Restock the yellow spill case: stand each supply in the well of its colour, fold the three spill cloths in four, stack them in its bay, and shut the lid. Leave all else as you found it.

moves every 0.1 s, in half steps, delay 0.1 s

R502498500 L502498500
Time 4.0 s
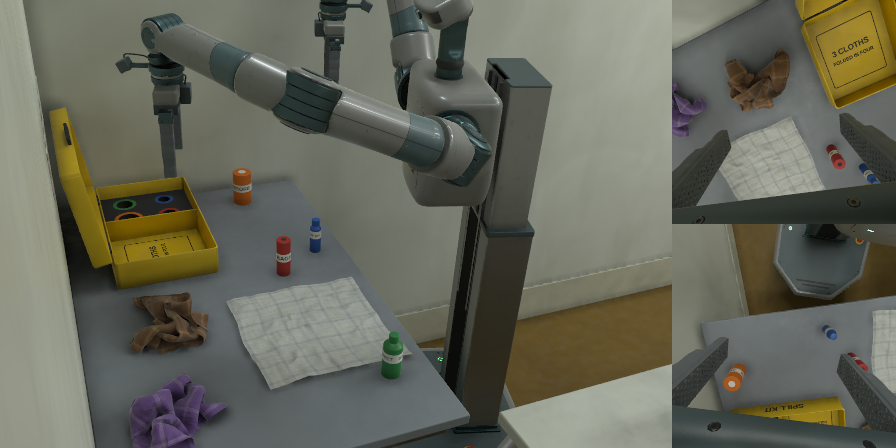C530 R500661712500600500510500400128e537571785 L419668605500600500490500600128e490615560

E497510
E490533
E483560
E478577
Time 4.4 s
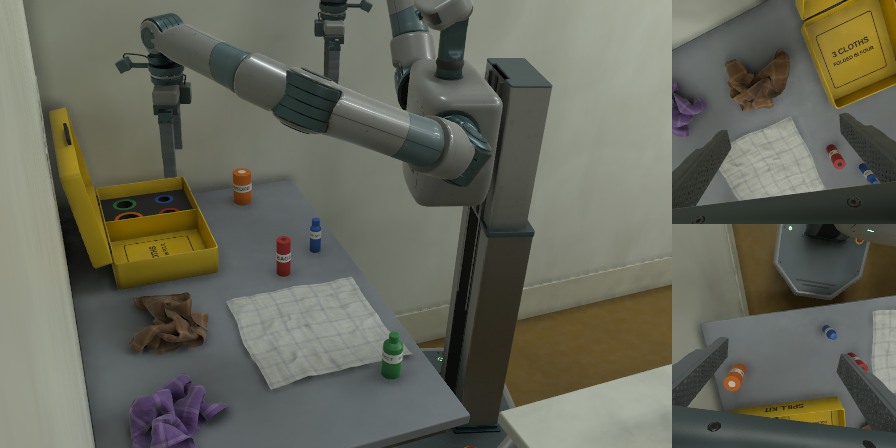C530 R500661712500600500510500400128e537571785 L419668605500600500490500600128e490615560

E480571
hold
hold
hold
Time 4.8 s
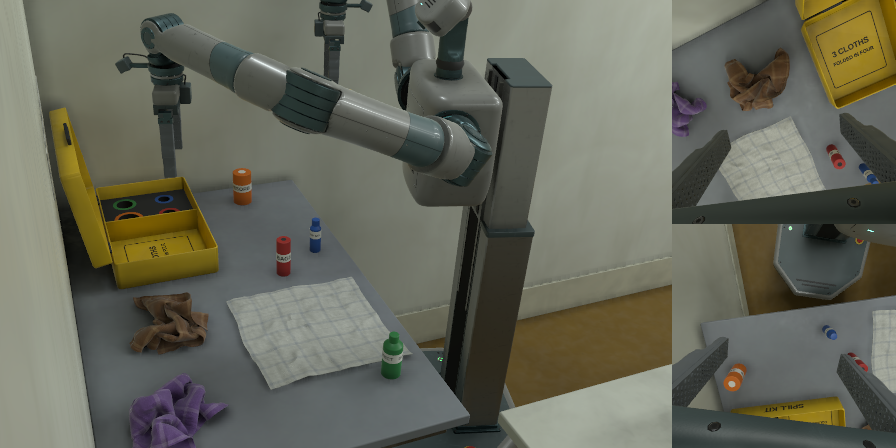C530 R500661712500600500510500400128e537571785 L419668605500600500490500600128e490615560

hold
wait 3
E504502
E523507
E551515
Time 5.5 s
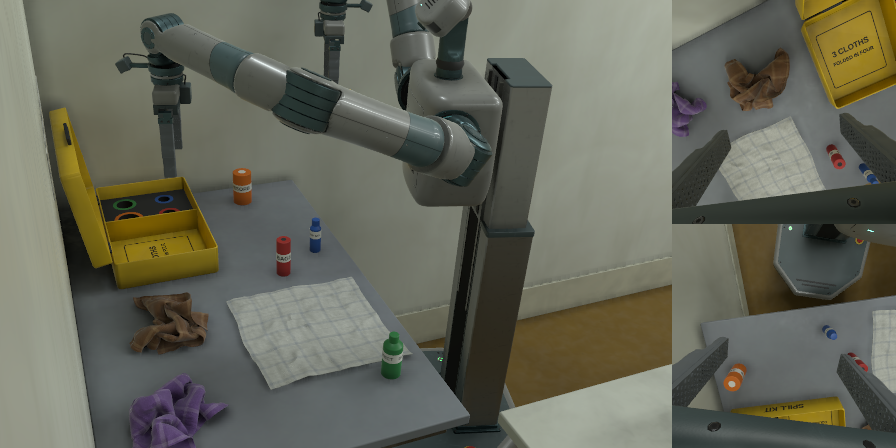C530 R500661712500600500510500400128e537571785 L419668605500600500490500600128e490615560

E573521
E576522
E555516
hold
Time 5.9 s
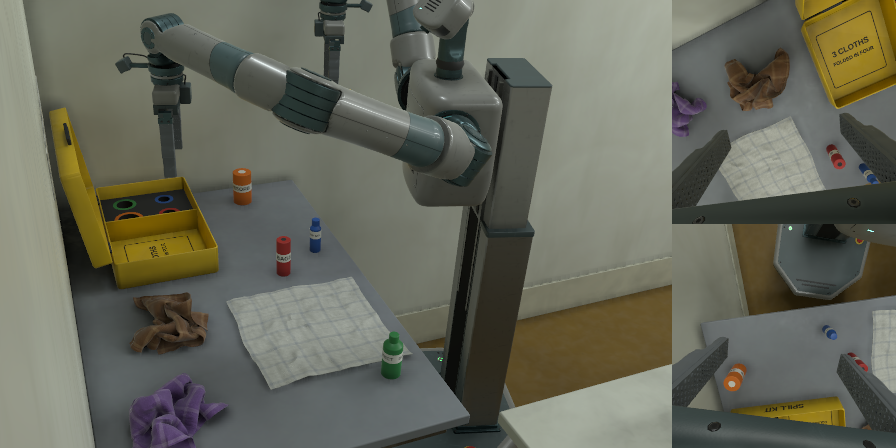C530 R500661712500600500510500400128e537571785 L419668605500600500490500600128e490615560

hold
hold
hold
hold
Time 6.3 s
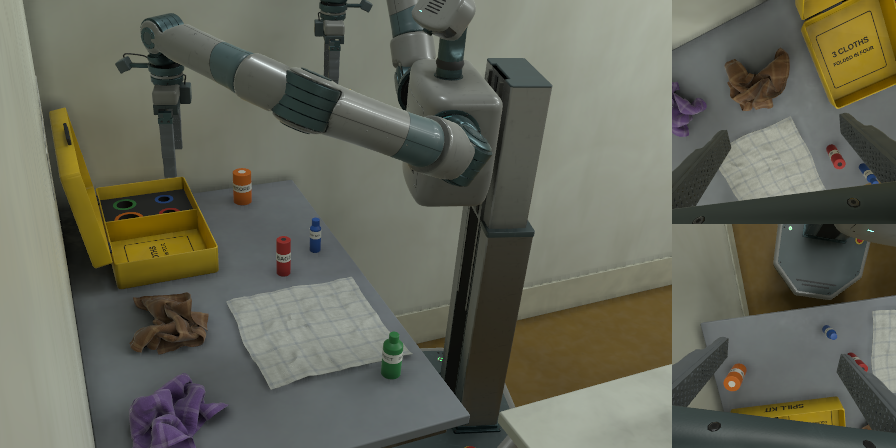C530 R500661712500600500510500400128e537571785 L419668605500600500490500600128e490615560

hold
E502500
E515496
E542489
E577479
E610471
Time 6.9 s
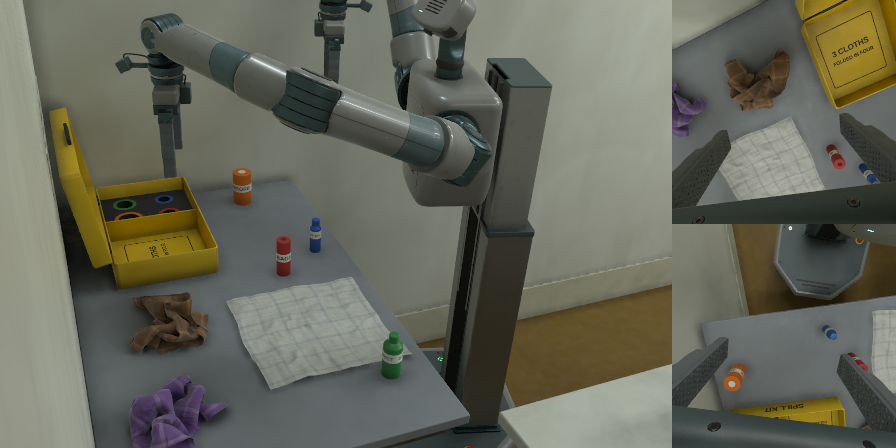C530 R500661712500600500510500400128e537571785 L419668605500600500490500600128e490615560

E632465
E640463
E632465
E609471
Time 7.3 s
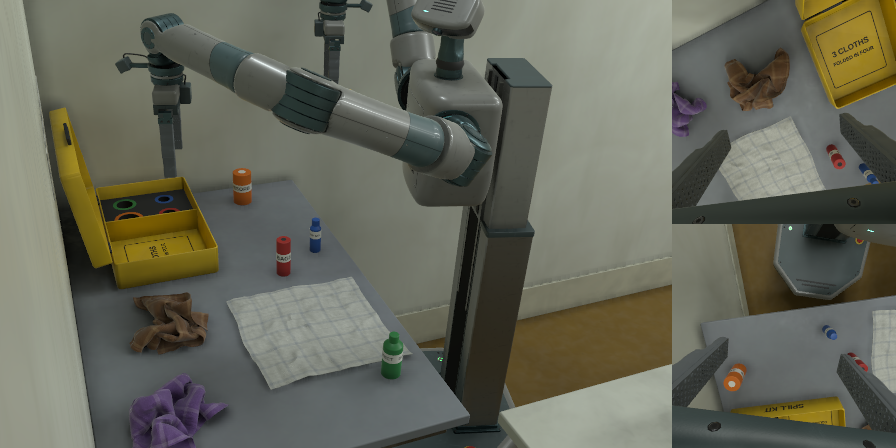C530 R500661712500600500510500400128e537571785 L419668605500600500490500600128e490615560

E574481
hold
hold
hold
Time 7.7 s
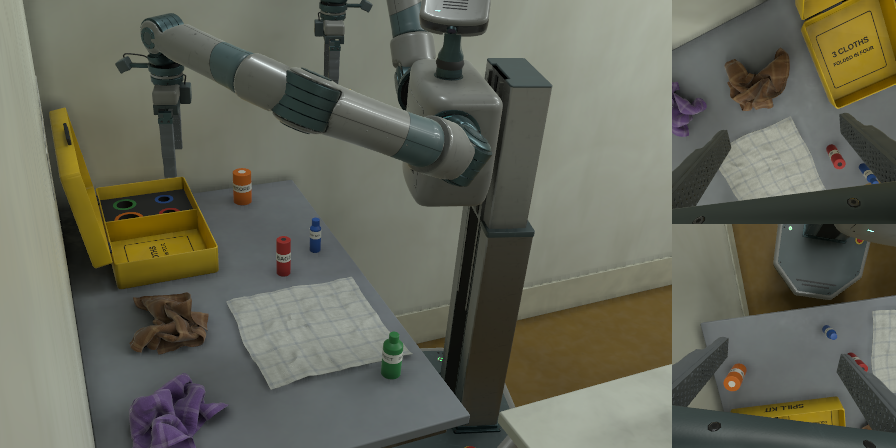C530 R500661712500600500510500400128e537571785 L419668605500600500490500600128e490615560

hold
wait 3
E493501
E474503
E446506
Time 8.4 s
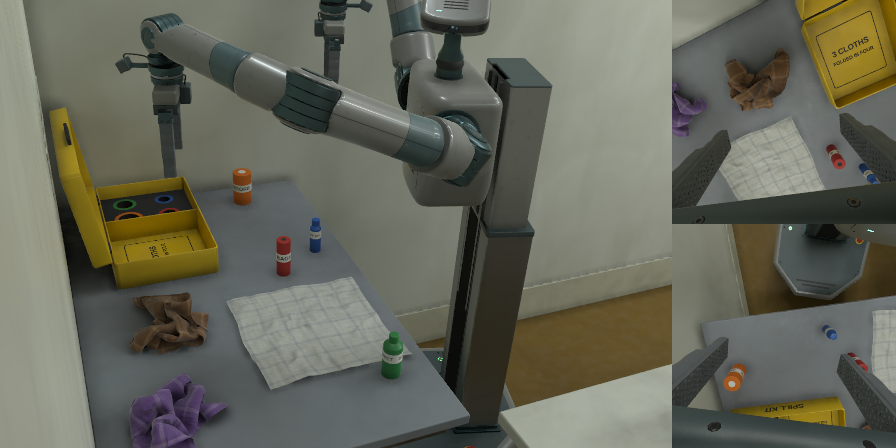C530 R500661712500600500510500400128e537571785 L419668605500600500490500600128e490615560

E414509
E385513
E360516
E343518
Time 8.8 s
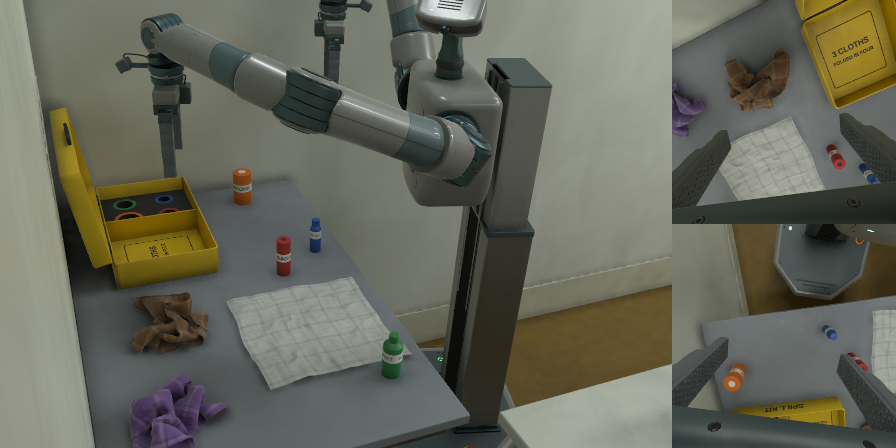C530 R500661712500600500510500400128e537571785 L419668605500600500490500600128e490615560

E334518
E334518
E343517
E359516
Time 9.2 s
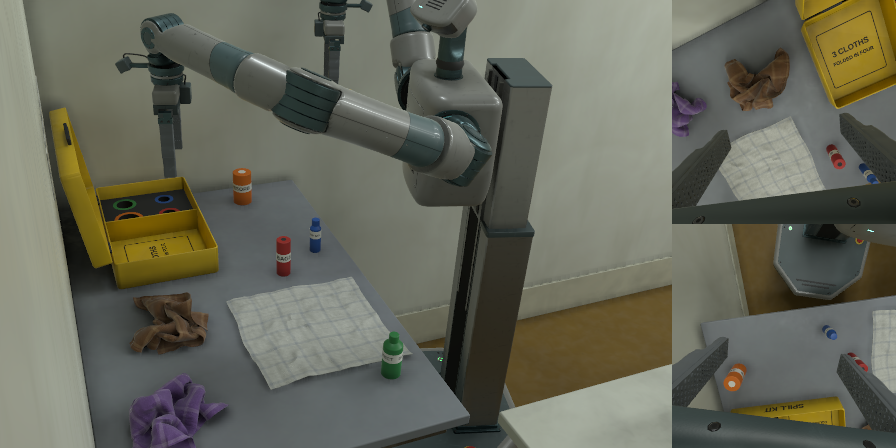C530 R500661712500600500510500400128e537571785 L419668605500600500490500600128e490615560

E383513
E413510
E447506
hold
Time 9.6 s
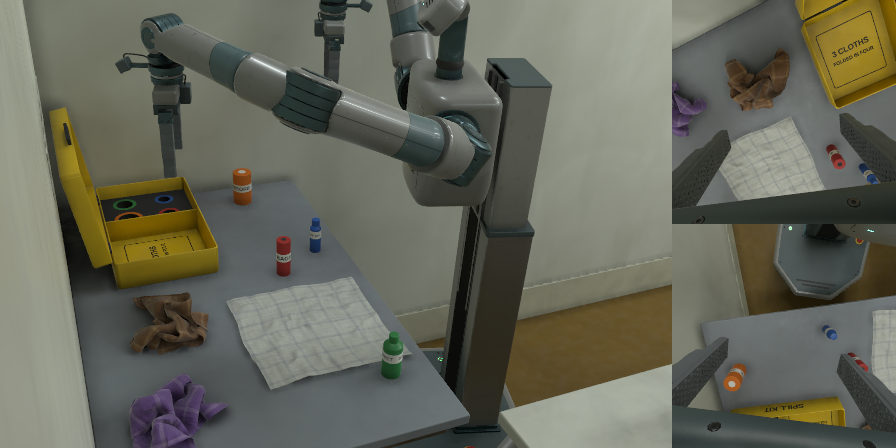C530 R500661712500600500510500400128e537571785 L419668605500600500490500600128e490615560

hold
hold
hold
hold
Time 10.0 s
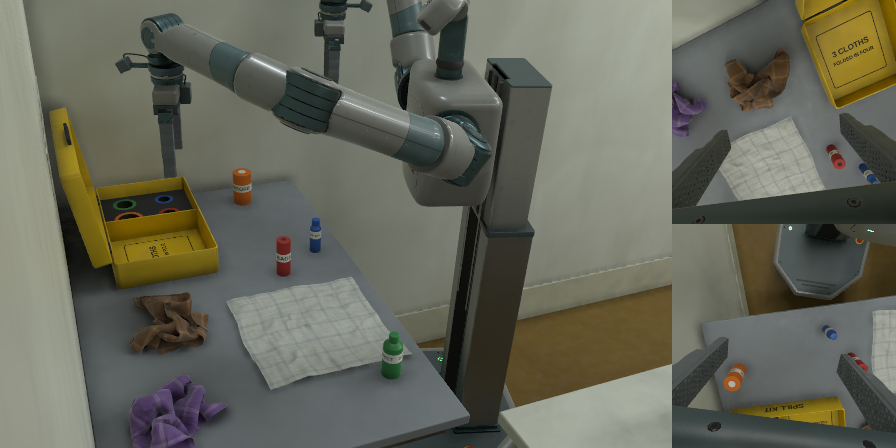C530 R500661712500600500510500400128e537571785 L419668605500600500490500600128e490615560

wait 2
B498506505
B495518514
R505498495 L505498495 B491532524
B488544533
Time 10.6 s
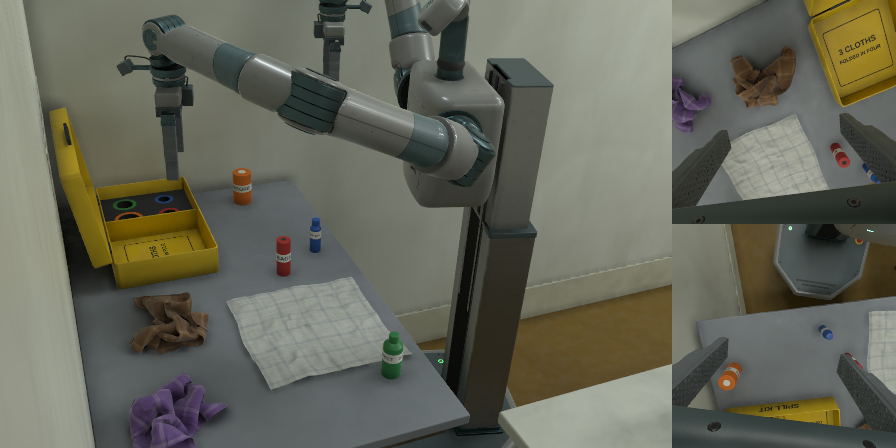C530 R500662708500600499512499401128e536571782 L422668599501600499488501599128e493615556

B484553540
B482559545
B481561547
B481560547
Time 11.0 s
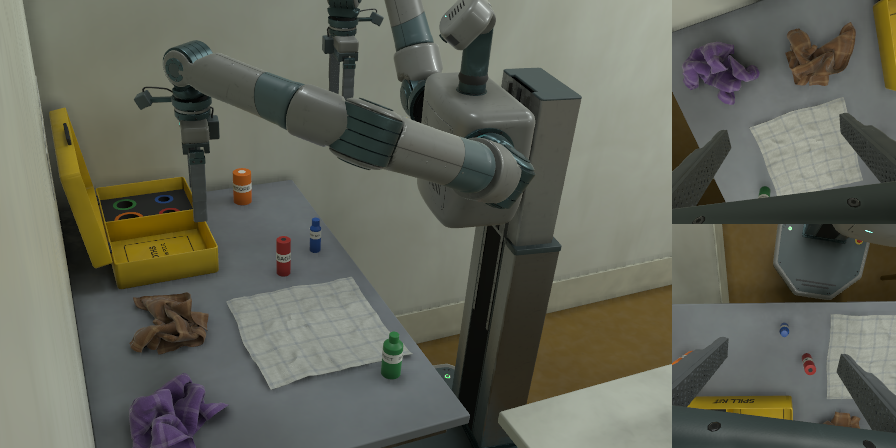C530 R507661673500600501524500403128e533571756 L442668556500600500476500597128e516615526

B483555544
B485547538
B489537530
B493525520
